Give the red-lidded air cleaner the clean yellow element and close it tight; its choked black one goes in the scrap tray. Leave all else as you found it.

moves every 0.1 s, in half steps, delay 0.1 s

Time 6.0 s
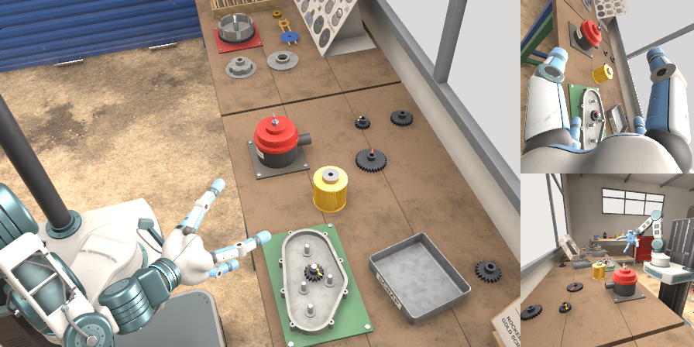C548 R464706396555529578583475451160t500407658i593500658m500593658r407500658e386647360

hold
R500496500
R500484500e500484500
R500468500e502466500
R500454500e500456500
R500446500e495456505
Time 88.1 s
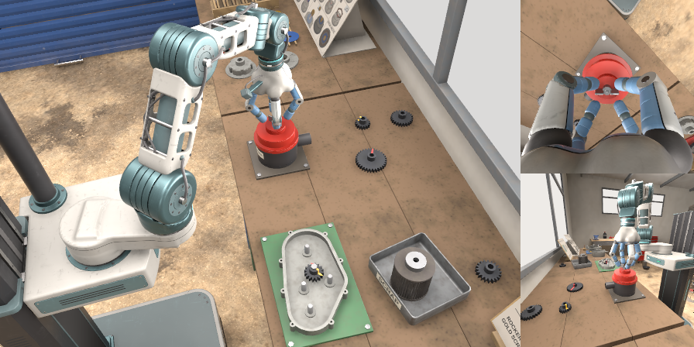C548 R490721495500600499490501599041t500470657i529500657m500530657r469500657e453631438

R500512500t500500501i499500500m500499500
Rt500504498i492500497m500492497r507500497
R500502500t500501499i497500499m500497499r502500499
Rt500505499i493500498m500493498r507500498
Rt500508502i494500502m500494502r506500502
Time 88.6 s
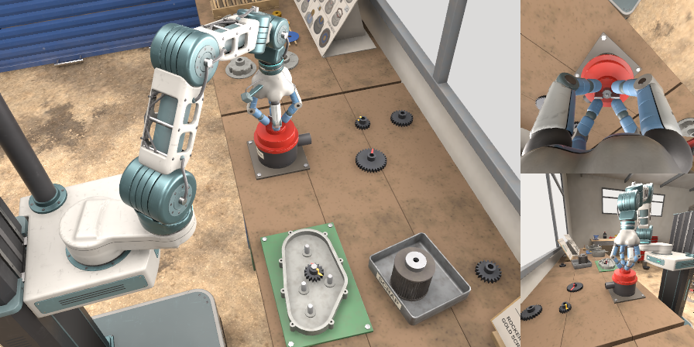C548 R490723495500600499490501599032t500473656i523500656m500524656r475500656e454632439

Rt500509502i494500502m500493502r507500502
Rt500499500i501500501m500501501r499500501
Rt500505497i492500497m500492497r508500497
Rt500503499i498500499m500498499r502500499
Rt500507498i492500497m500493497r507500497
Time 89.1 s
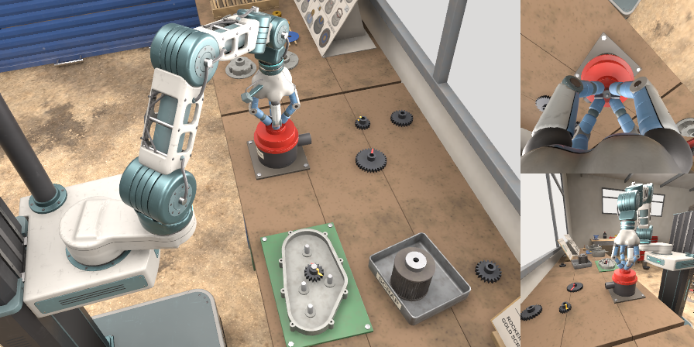C548 R490723495500600499490501599015t500482656i517500656m500516656r483500656e454632439

Rt500508498i489500495m500490496r510500496
R500500500502506500500t500506498i491500496m500491496r508500497
R500500500502538500500
R500500500500572500500t500503499i495500498m500496498r503500499
R500502500498590500500
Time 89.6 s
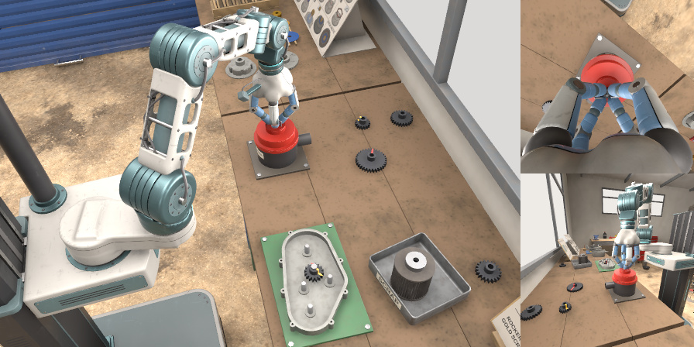C548 R490723495500600500516500599011t500485656i515500656m500514655r485500656e454631439

R500502500500594500500m500497499
R500502500500596500500
R500502500500596500500r504500498
R502502500500596500500t500504498i493500497m500495498r506500497
R502502500500596500500i492500496m500493497r507500496
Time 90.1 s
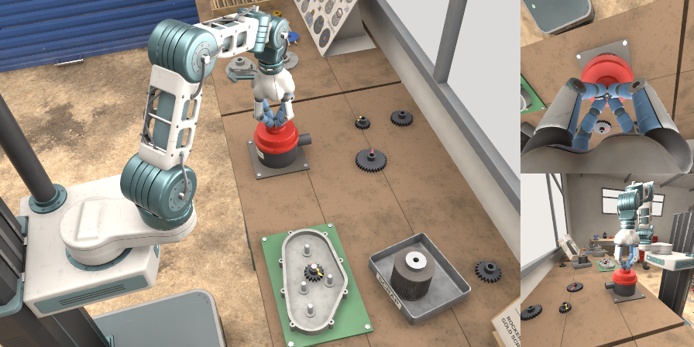C548 R490723495500600500586500552011t500485656i515500656m500515656r484500656e453630440

R500502500500596500500t500505497i491500495m500492496r508500495
R500502500500594500500t500506497i490500495m500492496r509500495e500500500
R500502500500580500500t500506497i489500494m500491495r511500495
R500502498500566500500t500506497i488500494m500490495r512500494
R500502500500554500500
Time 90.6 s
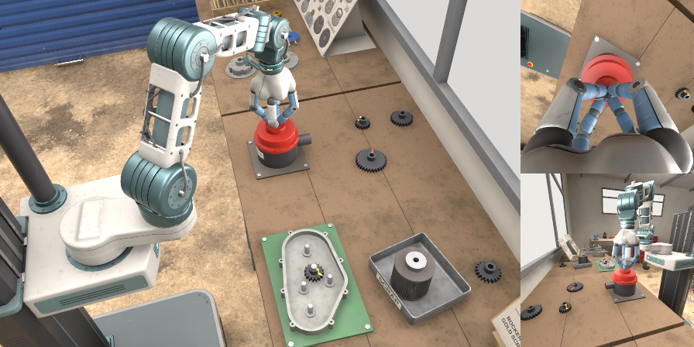C548 R490723495500600500599500485008t500486655i516500656m500513655r483500656e453630440

R500504500500544500500m500494497
R500504500500528500500i487500493m500494497
hold
hold
Rt500503499r512500494
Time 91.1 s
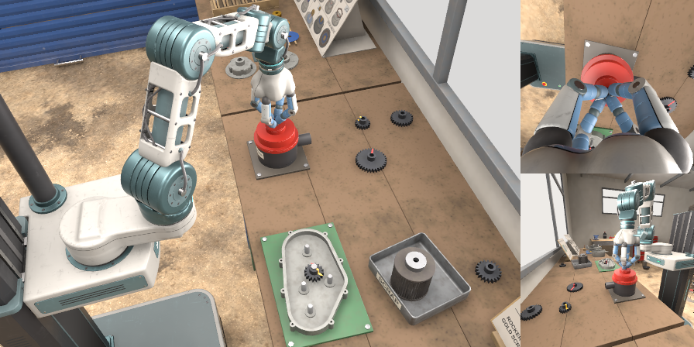C548 R490723495500600500593500462002t500489654i516500656m500510653r483500656e452629441

Rt500497501i494500496m500501500r506500497
Rt500487503i507500499m500513503r494500500
Rt500480504i515500501m500522505r485500501
Rt500481503i517500501m500524505r484500501
Rt500490501i515500501r485500501
Ri506500501m500506501r494500501
Ri501500500m500501500r499500500
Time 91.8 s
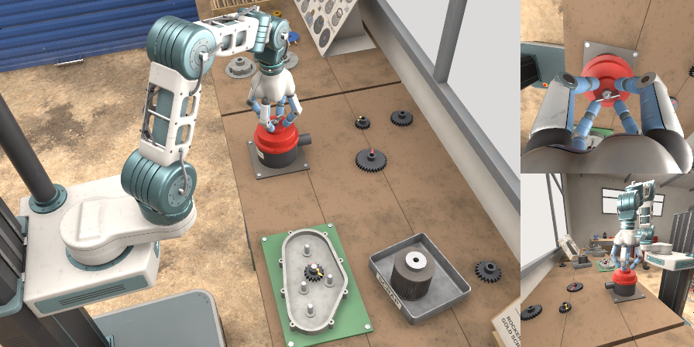C548 R490723495500600500592500460047t500467658i534500657m500533657r466500657e452629441

R500496500t500497500i502500500m500503500r498500500
R500480498i502500500
R500460498t500494500i505500500m500506500r495500500
R497450497503500495500t500495500i505500500m500505500r495500500
R492448494506500492500t500495500i505500500m500505500r495500500
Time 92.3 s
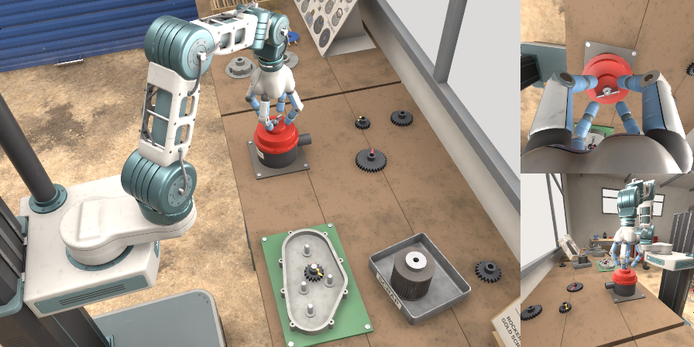C548 R490718495500600500592500460056t500462658i537500657m500537657r463500657e450627438

R487454489508500490500t500494500i507500500m500507500r493500500
R484460486511500487500t500495500
R481464482514500484500t500492500i508500500m500508500r492500500
R479466481516500481500t500495500i505500500m500505500r495500500
R476468479516500481500t500491500i509500500m500509500r491500500
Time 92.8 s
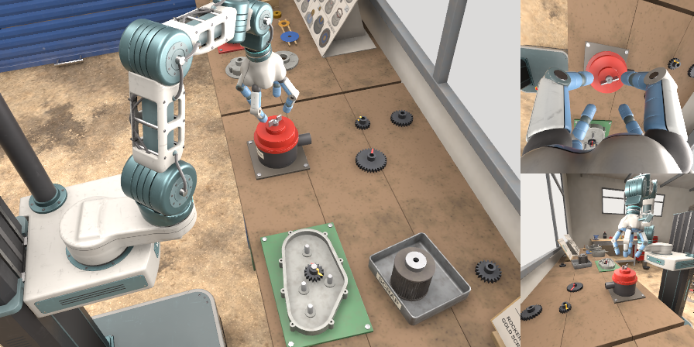C548 R487706491512599511591493460075t500453658i546500657m500547658r454500657e440622424

R477470481516500481500t500495500i506500500m500505500r495500500
R477470481518500481500t500491500i510500500m500510500r490500500
R476472479517500479500t500495500i505500500m500505500r494500500
R478472479515500480500t500491500i510500500m500510500r490500500
R479472481516500481500t500495500i506500500m500506500r495500500
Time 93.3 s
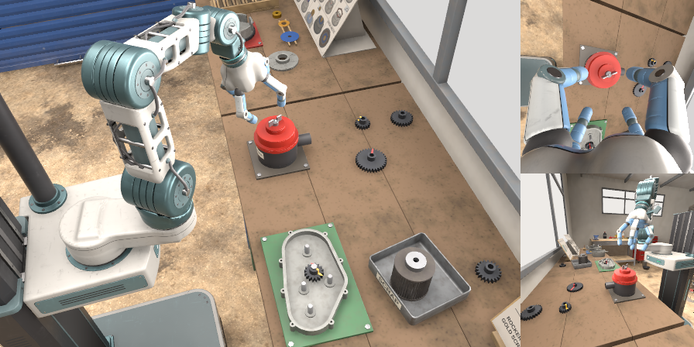C548 R481698487530592526589483458095t500443658i556500657m500557658r443500657e431621405

R481472482516500483500t500491500i509500500m500509500r491500500
R483476484513498484500t500494500
R489486490508500490500i505500500m500505500
hold
hold
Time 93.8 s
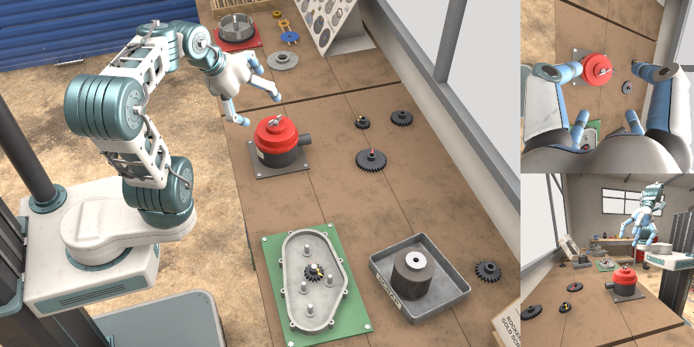C548 R477693483541584536586476456114t500433658i566500658m500566658r434500658e430623394

hold
hold
hold
hold
hold
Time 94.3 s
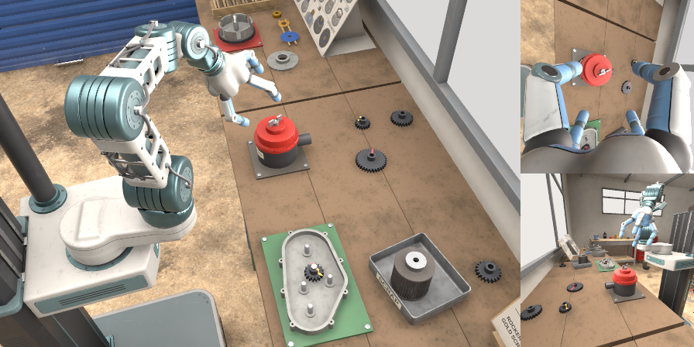C548 R477693483541584536586477456115t500433658i567500658m500567658r433500658e430623394

hold
hold
hold
hold
hold
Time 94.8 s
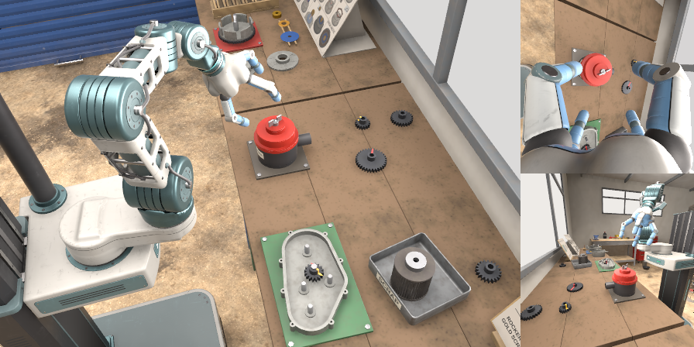C548 R477693483541584536586477456115t500433658i567500658m500567658r433500658e430623394

done
